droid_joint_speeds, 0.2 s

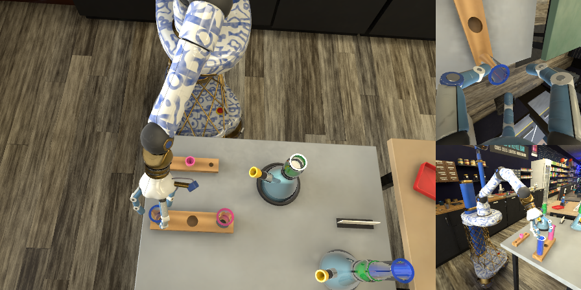R joints -10 46 -35 83 47 32 -2, 715 -140 175, 51 -11 -85, 62 -64 45, 70, tips 0 -43 146, 37 22 146, -37 22 146. Torso joints 530. Camera 876 -32 1082, -35 7 -93, 9 100 5

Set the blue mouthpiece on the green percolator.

[0.06, 0.07, 0.13, 0.07, 0.08, -0.17, -0.10, 0.51, 0.000, 0.000, 0.000, 0.000, 0.000, 0.000, 0.000, 0.000, 0.000, 0.000]
